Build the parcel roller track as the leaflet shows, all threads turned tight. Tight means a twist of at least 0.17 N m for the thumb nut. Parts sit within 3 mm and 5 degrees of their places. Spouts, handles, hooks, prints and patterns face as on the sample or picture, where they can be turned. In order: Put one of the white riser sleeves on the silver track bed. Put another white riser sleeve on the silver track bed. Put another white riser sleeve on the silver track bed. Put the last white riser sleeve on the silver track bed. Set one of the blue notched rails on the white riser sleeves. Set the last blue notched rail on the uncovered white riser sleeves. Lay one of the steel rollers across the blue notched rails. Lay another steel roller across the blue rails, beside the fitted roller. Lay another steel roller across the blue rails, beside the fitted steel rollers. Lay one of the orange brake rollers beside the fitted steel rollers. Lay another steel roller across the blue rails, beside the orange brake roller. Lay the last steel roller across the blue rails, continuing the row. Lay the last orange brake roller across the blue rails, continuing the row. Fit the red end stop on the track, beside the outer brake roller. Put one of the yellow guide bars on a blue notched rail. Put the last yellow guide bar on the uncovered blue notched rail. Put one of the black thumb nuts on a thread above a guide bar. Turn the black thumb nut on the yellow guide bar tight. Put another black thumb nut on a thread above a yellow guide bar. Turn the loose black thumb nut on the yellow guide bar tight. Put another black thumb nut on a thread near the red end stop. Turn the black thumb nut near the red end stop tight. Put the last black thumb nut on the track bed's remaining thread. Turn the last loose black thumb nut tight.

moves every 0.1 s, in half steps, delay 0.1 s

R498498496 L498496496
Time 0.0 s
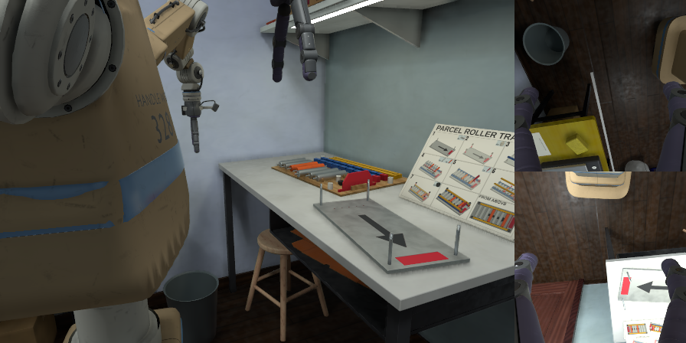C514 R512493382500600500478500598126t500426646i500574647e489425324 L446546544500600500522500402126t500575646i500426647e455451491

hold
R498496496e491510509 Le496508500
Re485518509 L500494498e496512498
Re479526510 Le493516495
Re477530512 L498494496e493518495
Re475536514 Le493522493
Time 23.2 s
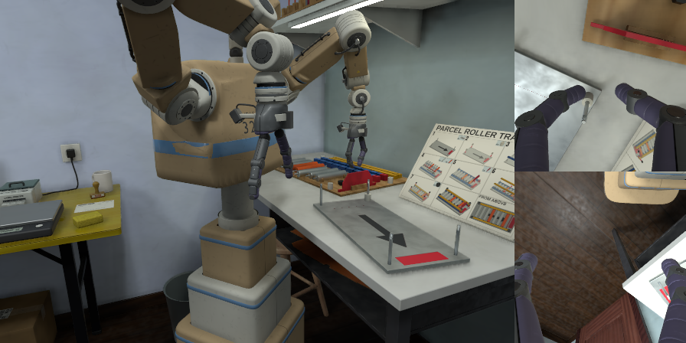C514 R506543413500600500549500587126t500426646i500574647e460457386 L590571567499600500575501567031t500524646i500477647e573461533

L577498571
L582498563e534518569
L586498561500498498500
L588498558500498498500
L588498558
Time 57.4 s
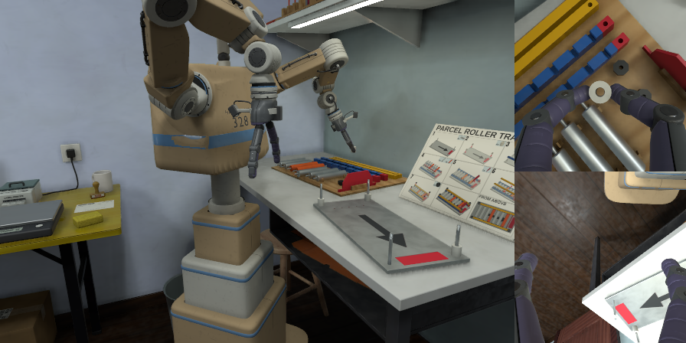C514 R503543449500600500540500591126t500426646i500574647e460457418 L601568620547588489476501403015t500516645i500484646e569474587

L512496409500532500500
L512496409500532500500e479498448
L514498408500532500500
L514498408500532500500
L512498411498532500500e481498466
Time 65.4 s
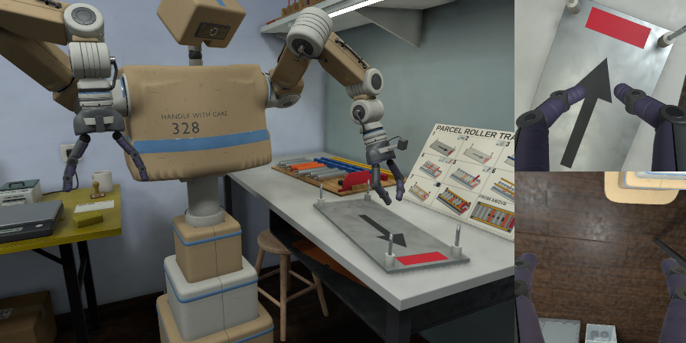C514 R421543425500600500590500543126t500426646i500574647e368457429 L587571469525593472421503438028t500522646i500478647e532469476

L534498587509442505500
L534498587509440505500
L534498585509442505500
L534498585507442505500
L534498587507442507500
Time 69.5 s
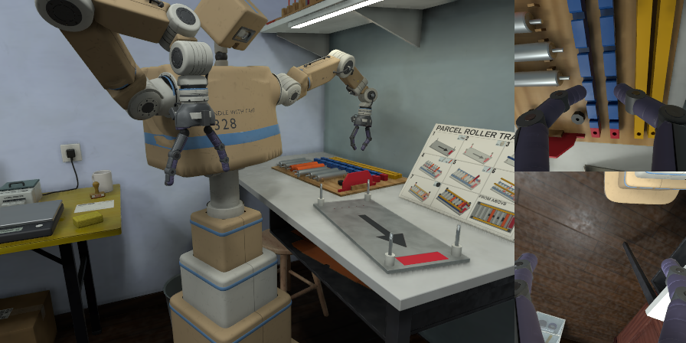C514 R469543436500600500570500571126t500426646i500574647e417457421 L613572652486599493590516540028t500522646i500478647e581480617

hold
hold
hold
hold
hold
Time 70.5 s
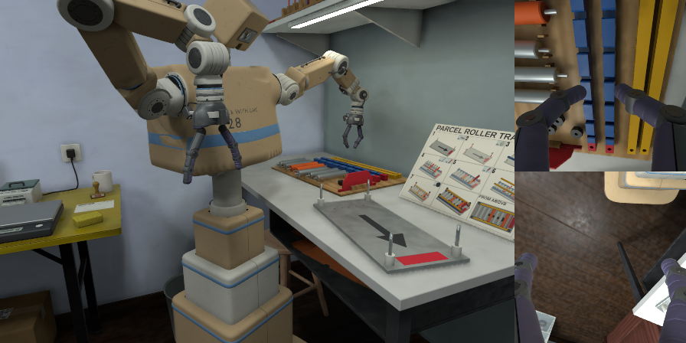C514 R475543438500600500567500574126t500426646i500574647e424457422 L609572660486599493588516544028t500522646i500478647e578480624

L498520502
L498524502
L498522502
L498514500
L498506500
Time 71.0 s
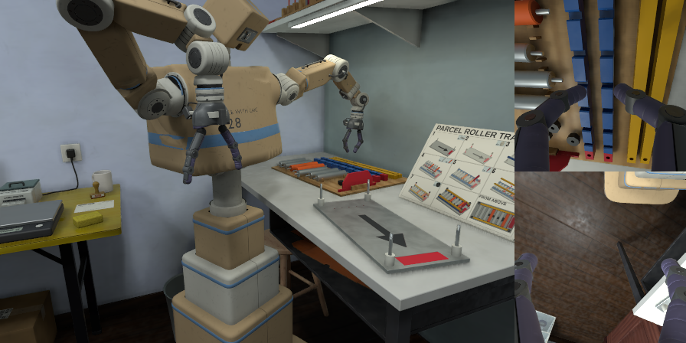C514 R475543438500600500567500574126t500426646i500574647e424457421 L610578660486599493588516544028t500522646i500478647e579485625

hold
hold
hold
hold
L498508498
L498522498
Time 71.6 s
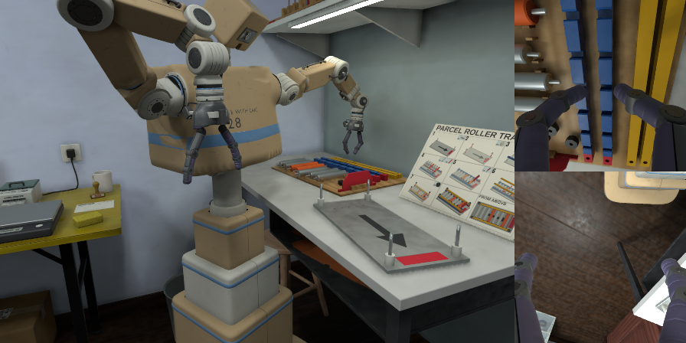C514 R475543438500600500567500574126t500426646i500574647e424457421 L610579660486599493588515544028t500522646i500478647e579485625

L496538500
L498552500500500500500
L498554500
L498546500
L496534500
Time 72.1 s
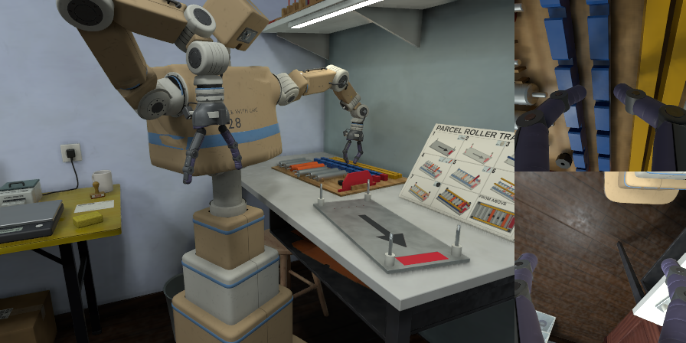C514 R475543438500600500567500574126t500426646i500574647e424457422 L610592660486599493588516544028t500522646i500478647e580494627

L496522500t500496500i500505500
L496514498
L498506500t500496500i500505500
Lt500496500i500505500
Lt500496500i500501500
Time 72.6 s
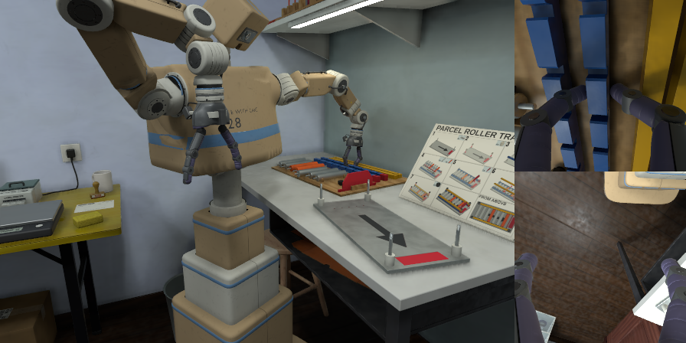C514 R475543438500600500567500574126t500426646i500574647e424457421 L610597660486599493588516544020t500518646i500482647e580499628

Lt500496500i500499500
Lt500496498i500508497
Lt500486493i500526488
Lt500476487i500539477
Lt500473485i500541474
Li500539475
Li500539476
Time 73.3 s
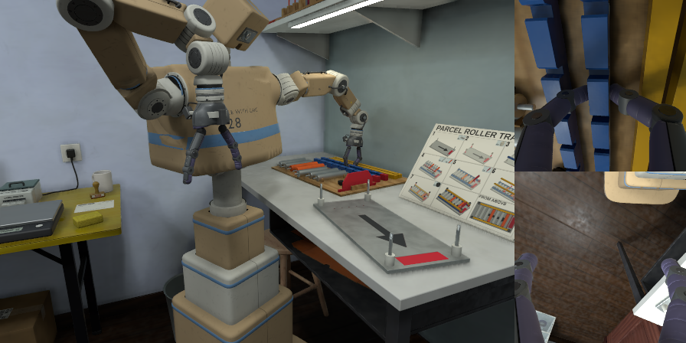C514 R475543438500600500567500574126t500426646i500574647e424457421 L610597660486599493588516544013t500515645i500485646e580499628

hold
L496494500
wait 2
L496482500
L498466498
L498444496
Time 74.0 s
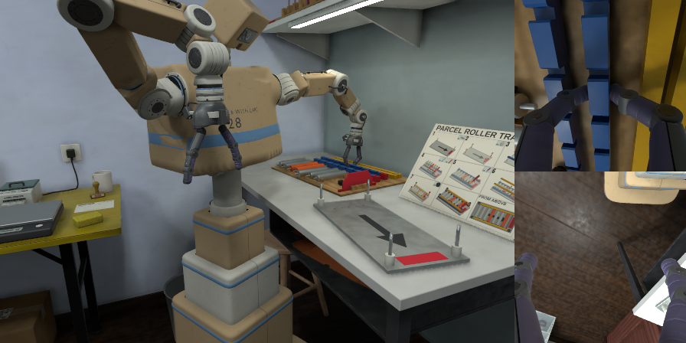C514 R475543438500600500567500574126t500426646i500574647e424457421 L610596661486599493588516544013t500515645i500485646e580498628

L497426494
L497414484
L495412470
L495422448
L496442428500498502500
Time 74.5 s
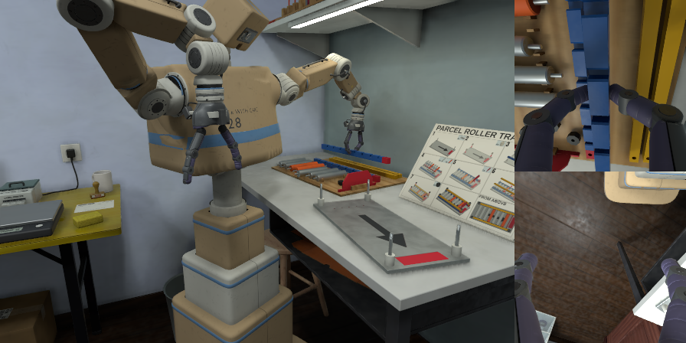C514 R475543438500600500567500574126t500426646i500574647e424457421 L610576656487599493588515544013t500515645i500485646e580483622

L496466408
L497484396498498502500
L496494390498496500500
L495496394
L495494394500498500500
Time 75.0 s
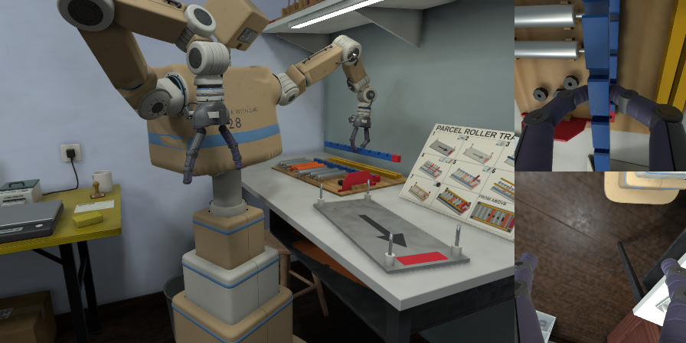C514 R475543438500600500567500574126t500426646i500574647e424457422 L610571630487599493587515547013t500515645i500485646e584469602

L496494392498498500500
L496494390498496500500
L496494392e491480443
L495494396e489482447
L497494398498498500500e489486447
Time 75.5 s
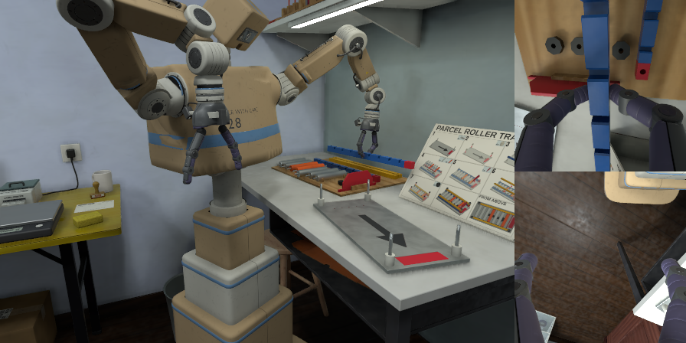C514 R475543438500600500567500574126t500426646i500574647e424457422 L609571601487599492586515549013t500515645i500485646e583462583

L496494410500496500500e490492453
L495494424e491494463
L497494444
L499494464
L498494482
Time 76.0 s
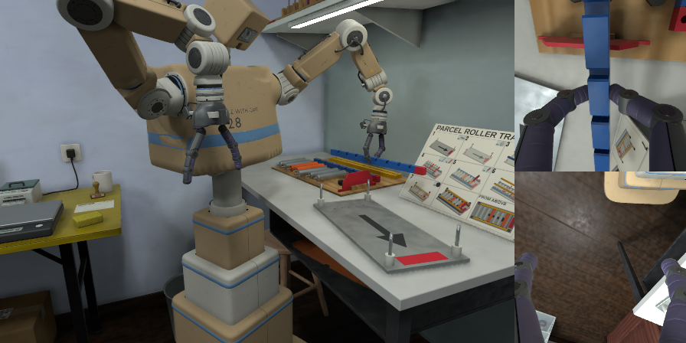C514 R475543438500600500567500574126t500426646i500574647e424457422 L609571580487599493585515550013t500515645i500485646e580459571

hold
L498494502498500500500
L498496502
hold
hold
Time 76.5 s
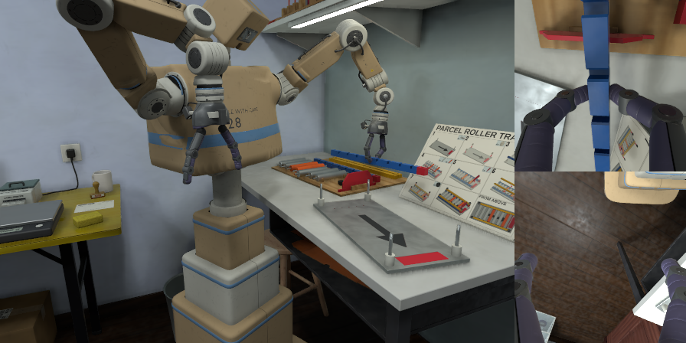C514 R475543438500600500567500574126t500426646i500574647e424457422 L609571579486599492585516550013t500515645i500485646e580459570

hold
hold
hold
hold
B502497496
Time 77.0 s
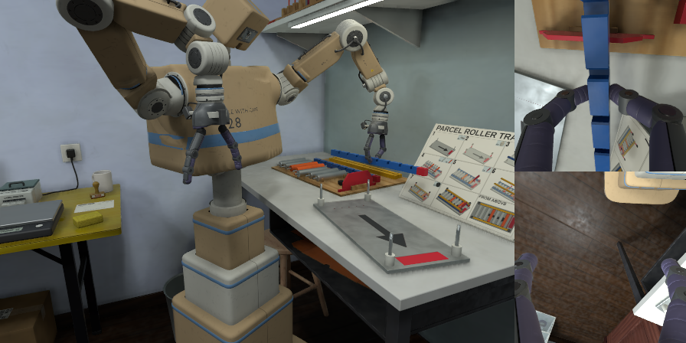C514 R475543438500600500567500574126t500426646i500574647e424457422 L609571579486599492585516550013t500515645i500485646e580459570

B507487484
B513474467
B519462451
L493492493 B523454440
B525450436
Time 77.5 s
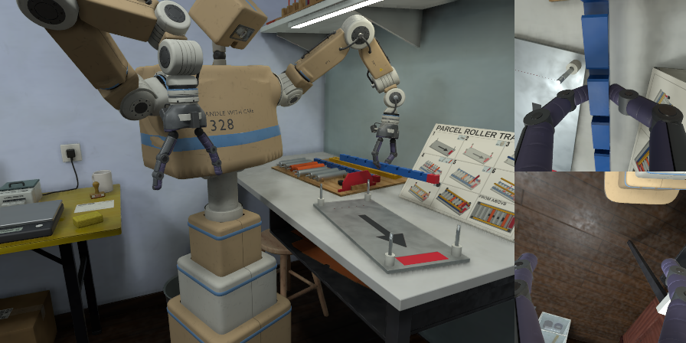C514 R460543424500600500575500566126t500426646i500574647e410457415 L609571549485599493590516540013t500515645i500485646e580459549

B524451438
B523454442
Lt500473485i500538477 B518466455
B512477470
B504491488
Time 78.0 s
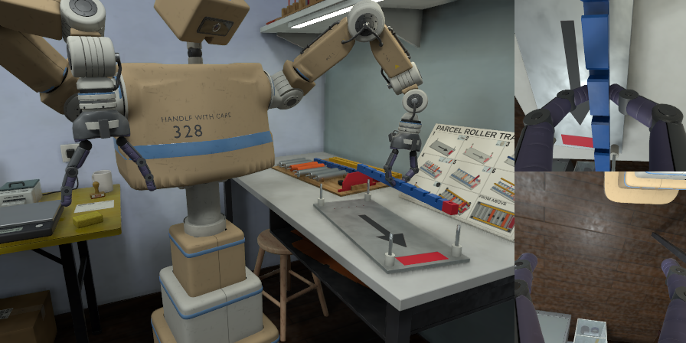C514 R429543404500600500587500549126t500426646i500574647e378457406 L601571496485599497597516521013t500515645i500485646e572459500

hold
hold
hold
hold
hold
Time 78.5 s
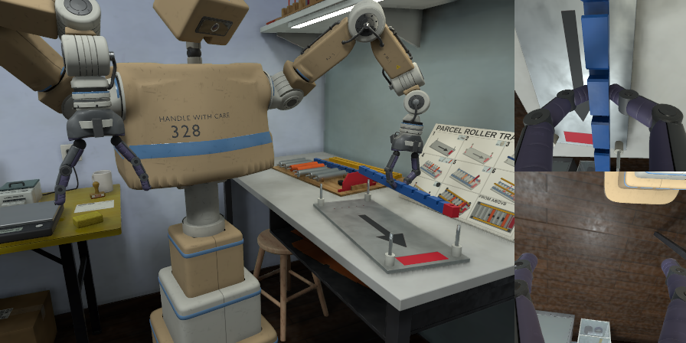C514 R428543404500600500588500548126t500426646i500574647e374457405 L601572495484599496597516520013t500515645i500485646e571459495

hold
hold
hold
hold
L504496500502500498500
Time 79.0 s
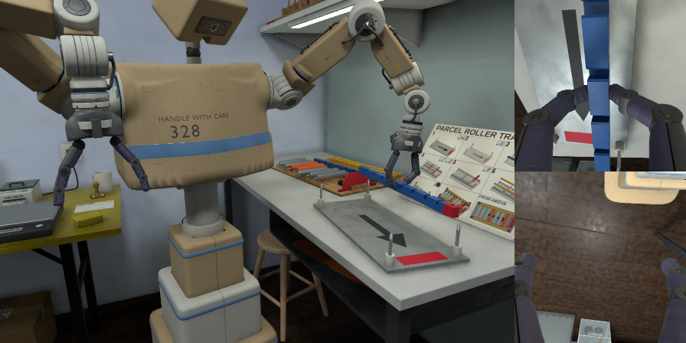C514 R428543404500600500588500548126t500426646i500574647e375457405 L601571494484599496597516520013t500515645i500485646e571459496

L510500501
L514502503504500496500
L516502503504500496500e503516484
L514500501504500496500e500516480
L512498501504500496500e501514484
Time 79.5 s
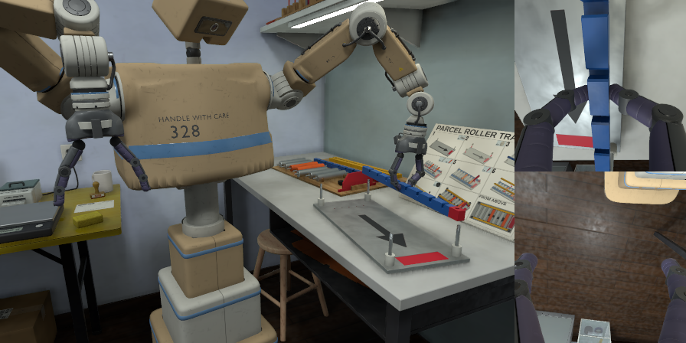C514 R428543404500600500588500548126t500426646i500574647e375457405 L605573495487599499597513520013t500515645i500485646e571462494

L506496501
L500496502
hold
hold
L498500500
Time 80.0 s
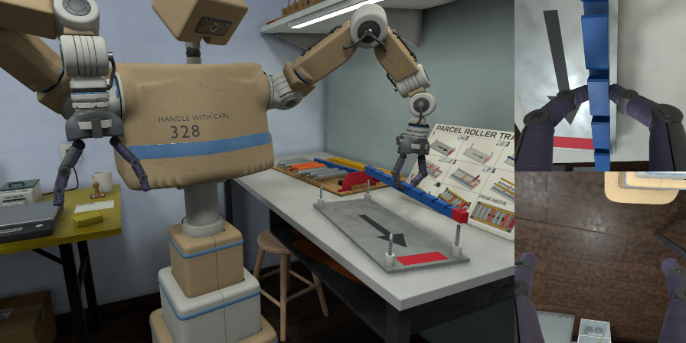C514 R428543404500600500588500548126t500426646i500574647e375457405 L606573495488599500597511520013t500515645i500485646e572463492

L500506500
L500508502
L498504502
L496504500
L496504500
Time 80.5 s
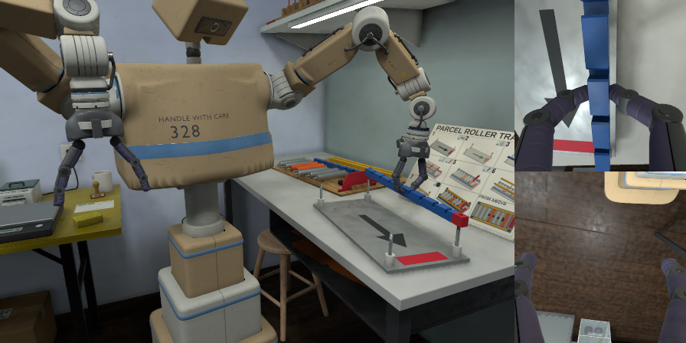C514 R428543404500600500588500548126t500426646i500574647e375457405 L607576495488599500597511520013t500515645i500485646e573465491

L496504500
L496504500
L496502502498500498500
L498500502
L498500502498500500500
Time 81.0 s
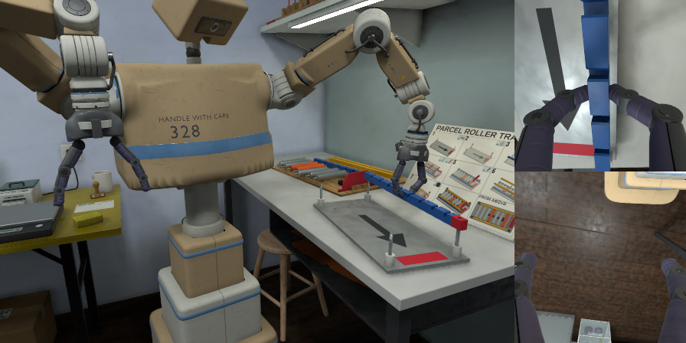C514 R428543404500600500588500548126t500426646i500574647e375457405 L606578495489599500597511520013t500515645i500485646e573466491

L496500500496500500500
L496500500
L498498502
L498498502
hold
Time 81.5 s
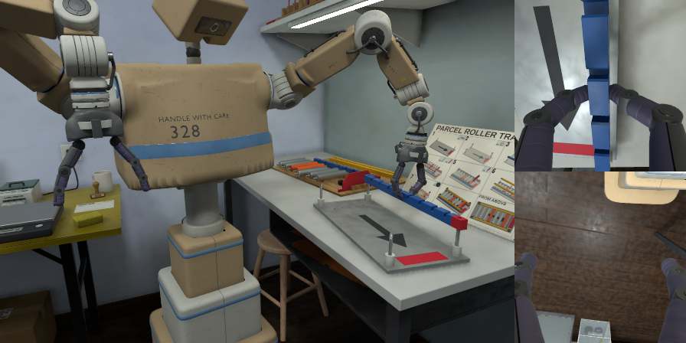C514 R428543404500600500588500548126t500426646i500574647e375457405 L606580495489599498597511520013t500515645i500485646e574467492

hold
L498494500
hold
L498496500
L498498502e501508492
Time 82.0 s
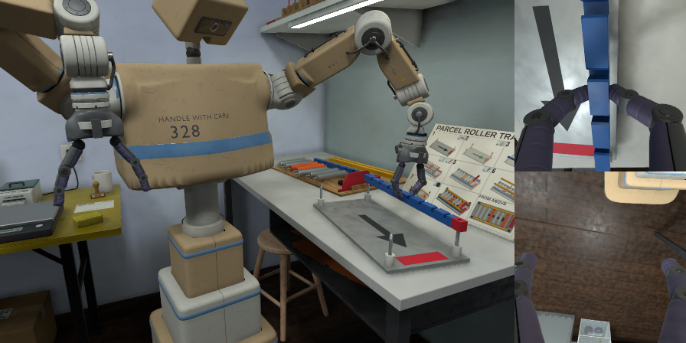C514 R428543404500600500588500548126t500426646i500574647e375457405 L606580495489599498597511520013t500515645i500485646e575467492

L500500502e501514488
L500500502e501514490
L496500500
L492498499
L492498499
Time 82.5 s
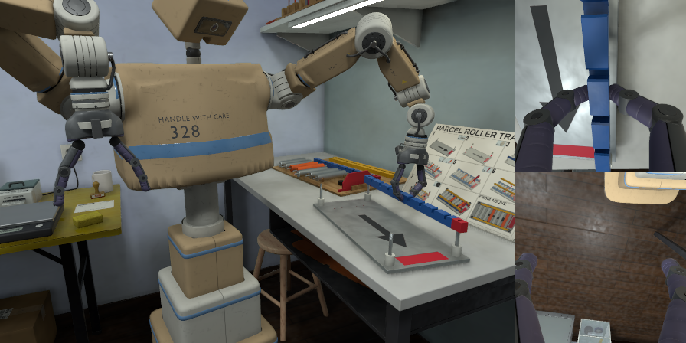C514 R428543404500600500588500548126t500426646i500574647e375457405 L606581495489599498597511520013t500515645i500485646e575469490

L496496498
L500496500
L502496502
L502496504
L499496506
